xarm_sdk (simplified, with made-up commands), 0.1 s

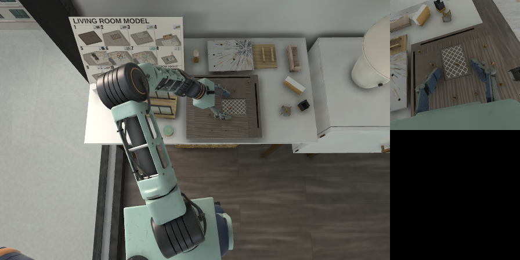R 469 -223 55, -8 -63 -77, -99 12 1, 92. Base. Camera 70 -48 1172, 26 -3 -96, -12 -99 0
arm.set_servo_cartesian([468.6, -222.8, 54.8, 179.6, -39.2, -96.7])
arm.set_gripper_position(565)
base.move(0.0, 0.0, 0.0)

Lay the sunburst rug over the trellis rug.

arm.set_servo_cartesian([469.1, -218.8, 65.8, 179.6, -39.2, -96.7])
base.move(-0.2, 0.2, 0.0)
